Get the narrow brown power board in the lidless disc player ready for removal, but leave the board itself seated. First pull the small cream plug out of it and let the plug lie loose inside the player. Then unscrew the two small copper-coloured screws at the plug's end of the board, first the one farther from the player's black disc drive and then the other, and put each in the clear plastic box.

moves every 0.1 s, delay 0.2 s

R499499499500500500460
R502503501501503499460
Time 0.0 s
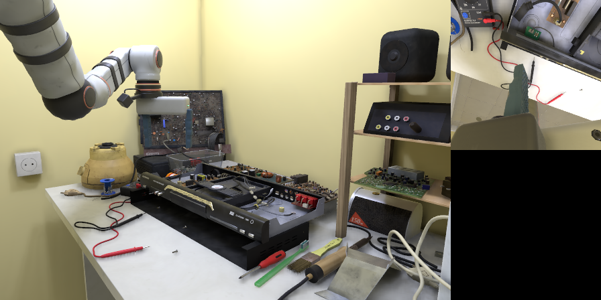C511 R454542465500600500599500485096e431507405

R506508503502508499460
R511512504502516499460
R517515504502523499460
R520515503501527500463
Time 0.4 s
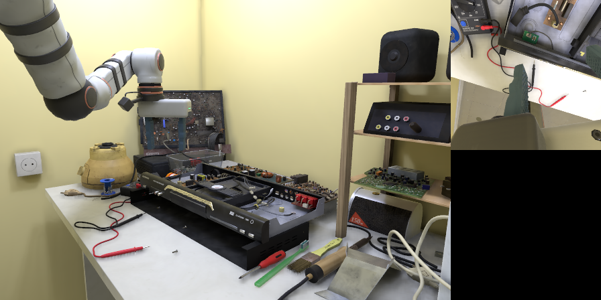C511 R457545466501600502596500472054e433508405

R519513501499527501500
R517511500499524500500
R513509500499520500500
R509506500500515500500
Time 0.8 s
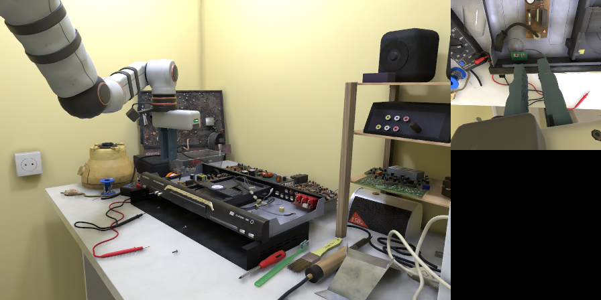C511 R466552467501600501578500437017e439506405

R506503500500510500500
R503501499500505500500
hold
hold
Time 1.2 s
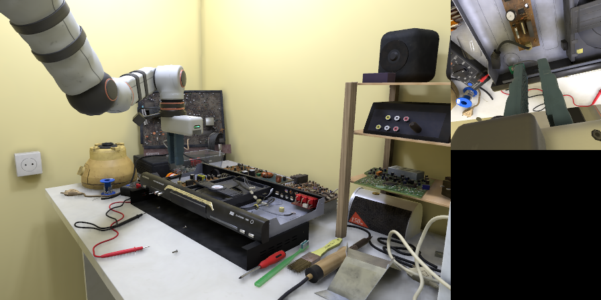C511 R469554467500600500566500425017e441505406

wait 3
R498499499
hold
hold
R499501499
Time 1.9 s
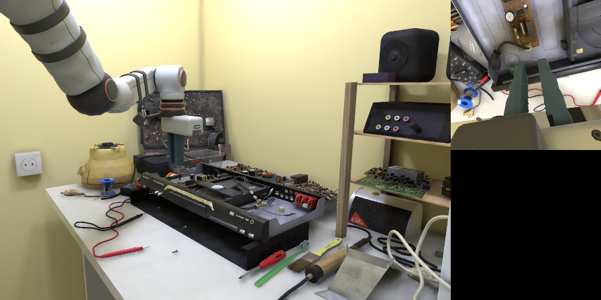C511 R469554467500600500566500425017e441505406

R499510500
R499519500
R499524500
R499524500
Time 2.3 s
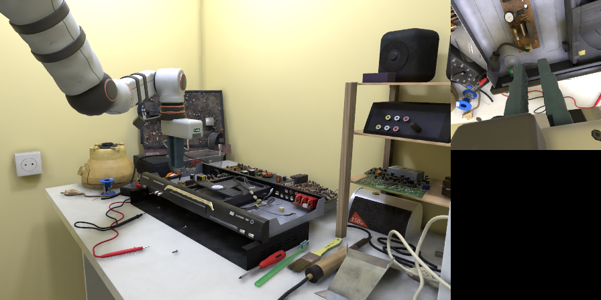C511 R469558467500600500566500425017e441505406

R499518500
R499512499
R500506498
hold
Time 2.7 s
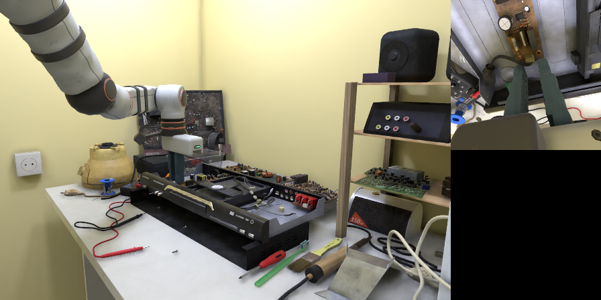C511 R469567467500600500566500425017e440505406

hold
hold
R499499499500501500483
hold
R500499499500500500500
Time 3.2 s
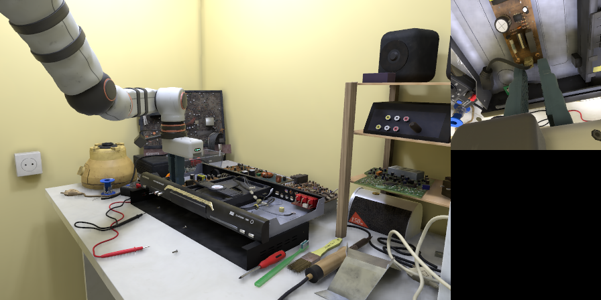C511 R469568467500600500566500424017e441505406

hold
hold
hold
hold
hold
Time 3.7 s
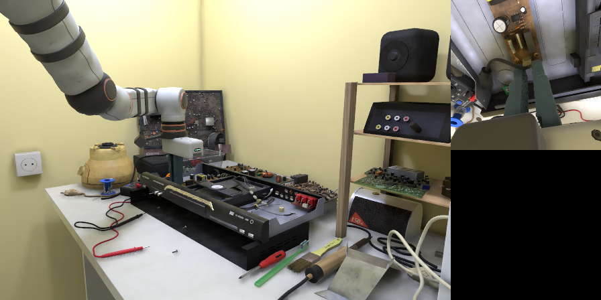C511 R469568467500600500565500424010e441505406

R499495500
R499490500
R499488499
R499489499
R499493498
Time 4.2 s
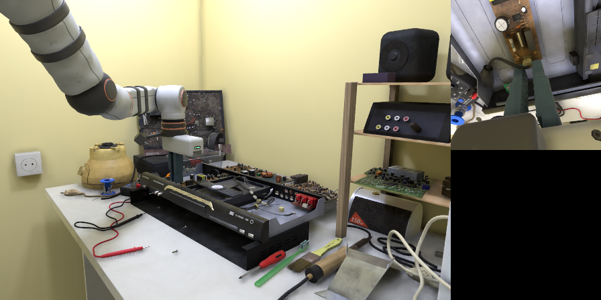C511 R469565467500600500566500424010e441506406

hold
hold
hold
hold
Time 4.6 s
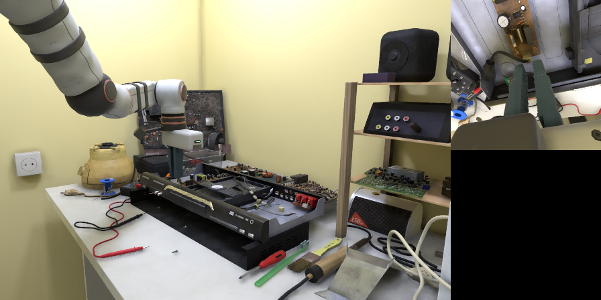C511 R469563467500600500566500424011e441506405

hold
hold
hold
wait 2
R501499504502492499500
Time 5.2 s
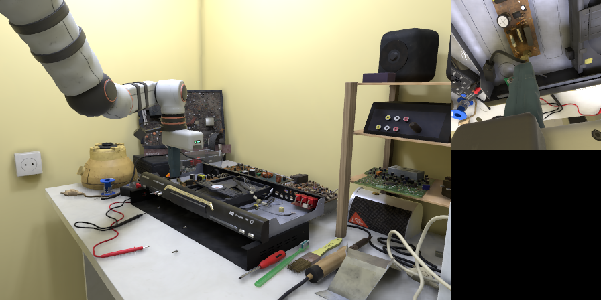C511 R469563467500600500566500424000e441506405

R502498507503487498500
hold
hold
hold
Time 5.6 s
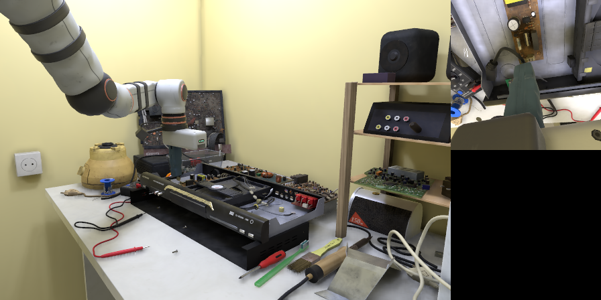C511 R470562469501600503574501433000e441505406

R499499499500500500520
hold
hold
hold
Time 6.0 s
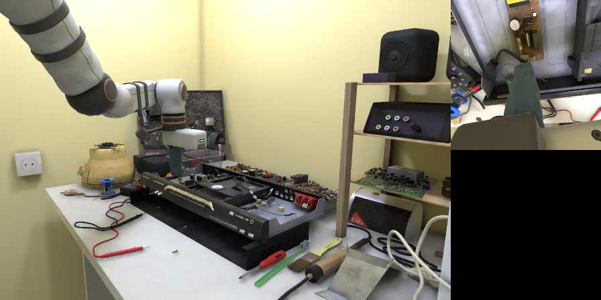C511 R470562469501600503574501433000e441505406

hold
hold
hold
hold
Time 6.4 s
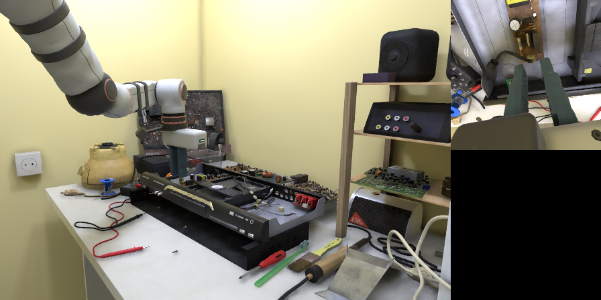C511 R470562469501600503574501433020e441505406

R499503499499499501500
R499507498498498501500
R500507498498498501500
R499505499
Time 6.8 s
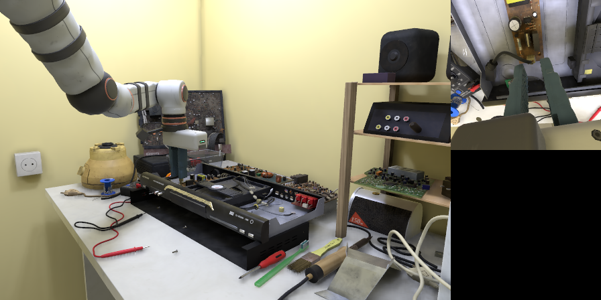C511 R470564468500600501575500434020e441505407

R500502499
R501500498
hold
hold
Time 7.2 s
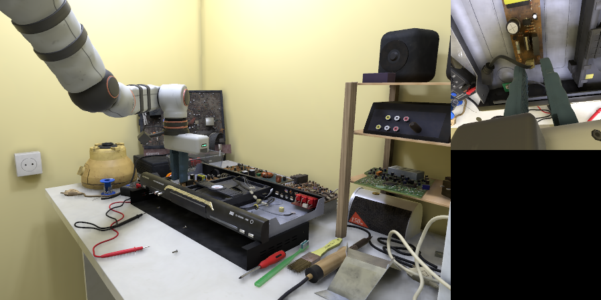C511 R471566468500600500575500434020e442504407

R499500499500500499480
hold
hold
hold
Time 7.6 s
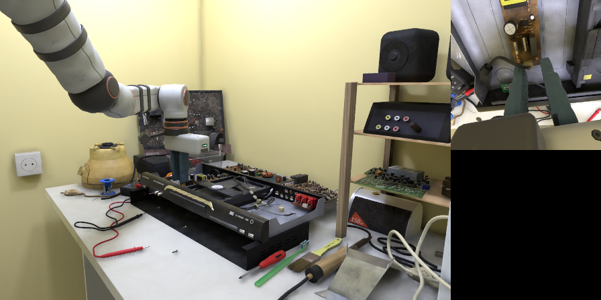C511 R471566468500600500575500434019e442504407

hold
hold
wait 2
R500493504503495499500
R501488510506489497500
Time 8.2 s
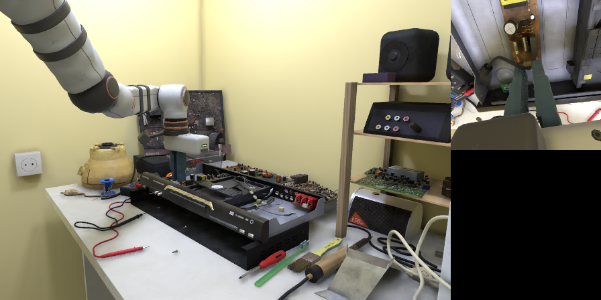C511 R471566468500600500575500434010e442504407

R503491514507482495500
R504495518508475494500
R505498521508472493500
R505501521507472492500
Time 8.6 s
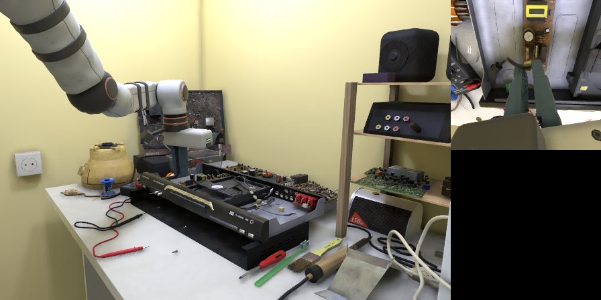C511 R472562474505599510590500457010e441504407

R504504519507474492500
R503507517506477492500
R502512514505484493500
R502514510504488495500
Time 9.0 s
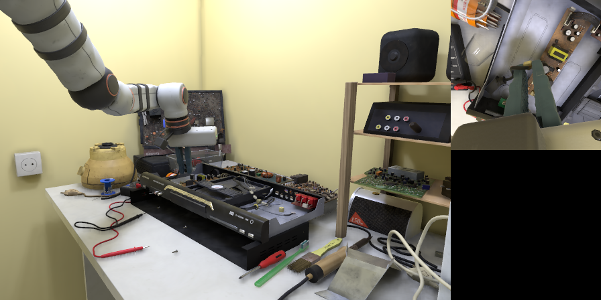C511 R474565483509597522600492495010e441502410

R500512505502487496500
R499508501500483495500
R498504498498479493500
R498502496498477493500
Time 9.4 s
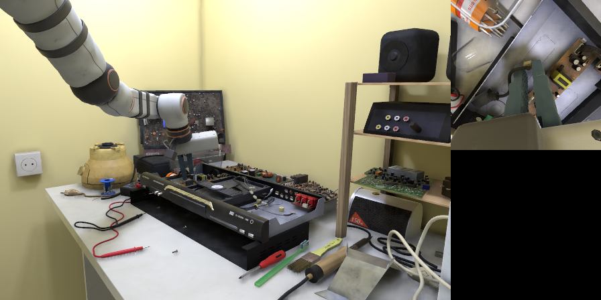C511 R475570486510596527597485517010e441501411

R497501495498476493500
R498500495497476493500
R498500495497477494500
R498501496498479494500
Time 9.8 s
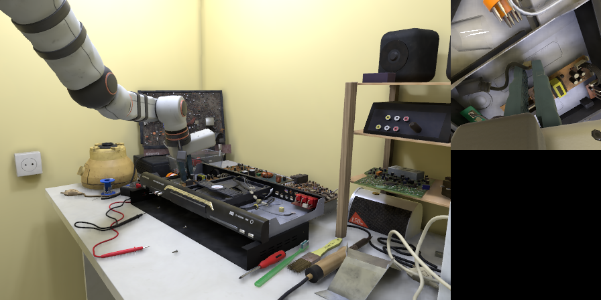C511 R474570484511596527582476551010e440503410

R498501497498484496500
R498501497498490497510
R499501498499495499500
hold
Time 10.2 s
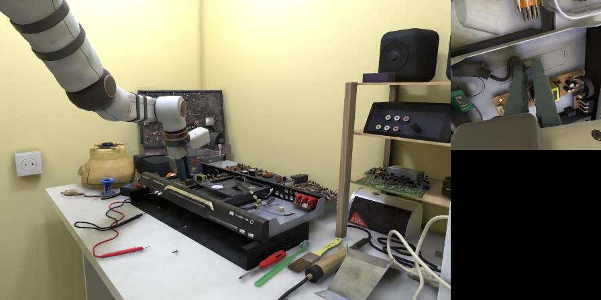C511 R474571483511596527565473571011e440503409

R499500498
hold
hold
R501496496
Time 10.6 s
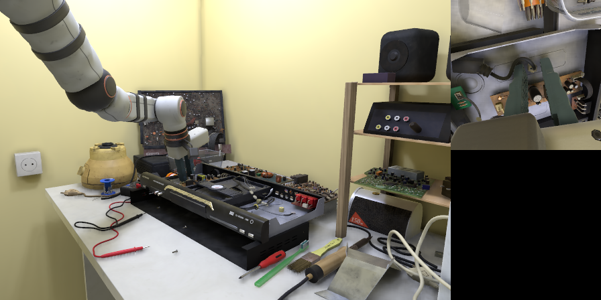C511 R474571483510596527564473572020e440504408

R503491493
R501487493
R499487495
R499492497
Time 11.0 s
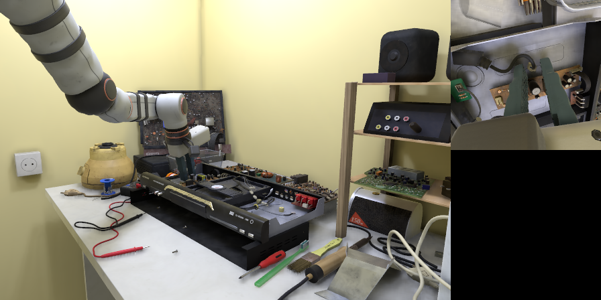C511 R475567481510596527564473572020e441506405

hold
hold
R499498500
R499494500e500495500
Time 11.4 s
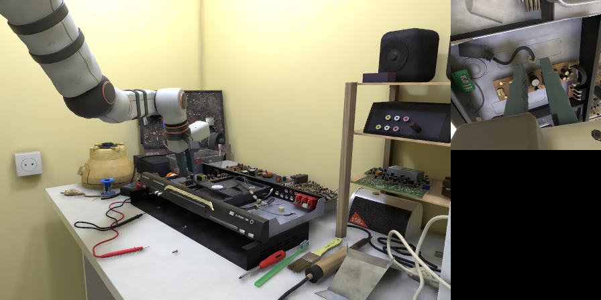C511 R475566480510596527564473572020e441506404

R499488500e500489500
R499486499e500486500
R499489499e500489500
Re500495500
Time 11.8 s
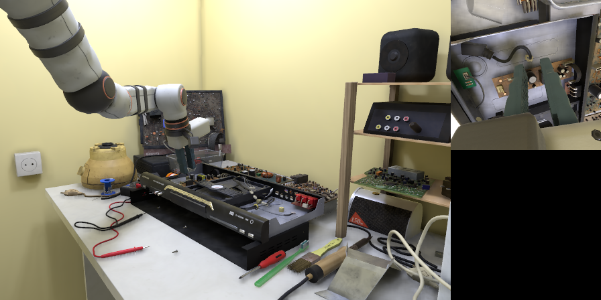C511 R475561480510596527564473572020e441503404

hold
hold
hold
R503496491499504500497
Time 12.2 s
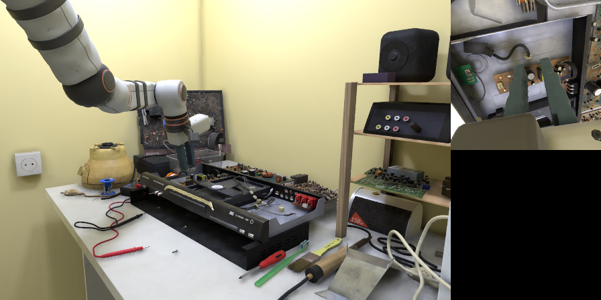C511 R475561480510596527564473572020e441501404

R508493481498509501500
R512493469496515502500
R516494460495519503500
R518497456495521504500
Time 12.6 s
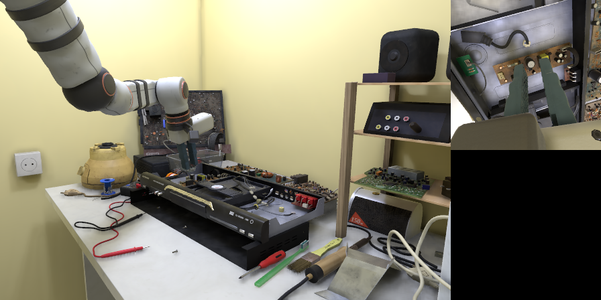C511 R478558473512597522574476563017e443504399

R518500454494522503500
R517501452494522503500
R516500452493522503500
R516500452493522502500
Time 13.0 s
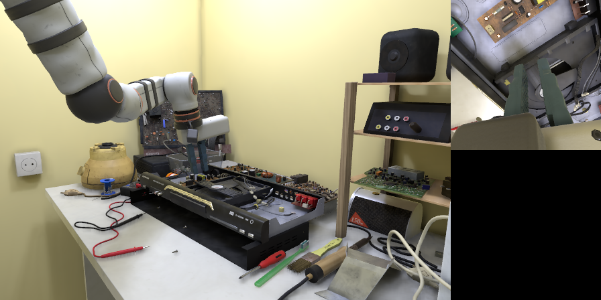C511 R486558453513599511591484537017e451507385

R517500452493522501500
R516500451492523501500
R515500451492523501500
R515500451492522500500
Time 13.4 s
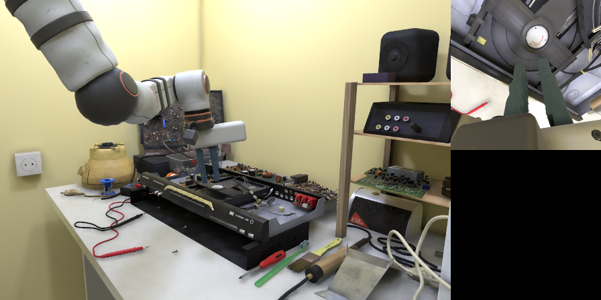C511 R494558432512599497599488506017e462505371

R515499451491522499500
R514499452490522499500
R513501452490523499500
R514503452491523499500
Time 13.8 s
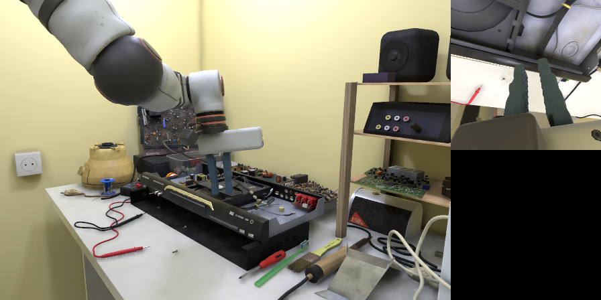C511 R501558411509598481596486474017e474495358

R514506453492523498500
R513507457493522497500
R513508461494520497500
R511507468495517498500
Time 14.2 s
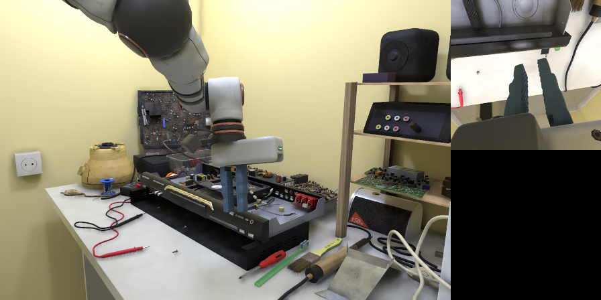C511 R507561391503594467581478446017e483480351

R508505475497513498500
R505503482498509498500
R503502488498506499500
hold
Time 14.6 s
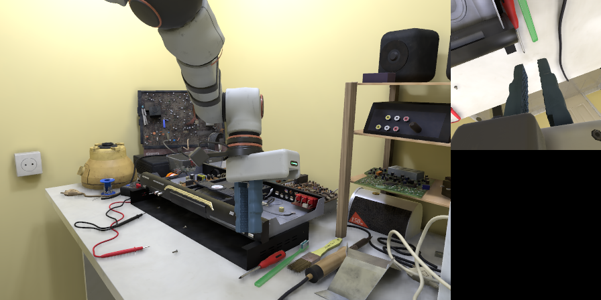C511 R511564379498593463567473431017e485474349

R499499499500501500500
hold
hold
hold
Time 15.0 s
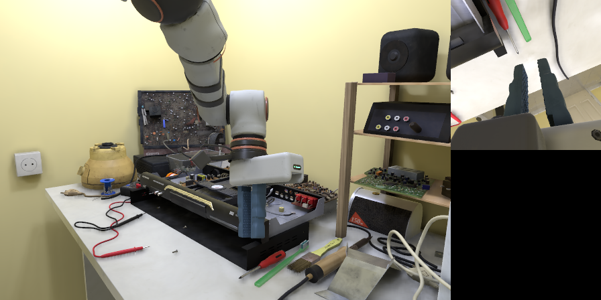C511 R512564378497593462565473429017e486474349

hold
R499500501
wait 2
R499499500
hold
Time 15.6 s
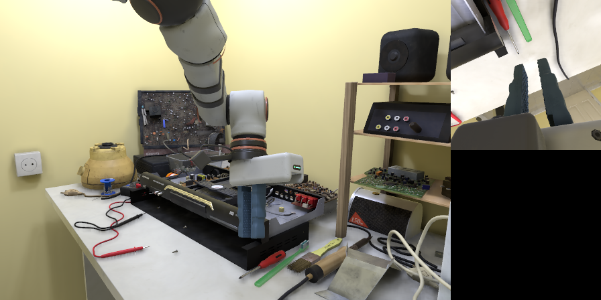C511 R512564378497593462565473429017e485475349

hold
R498506499506499501495
R496514499512499503500
R494520498517499504500
R495523498519498504500
R497523499514499503500
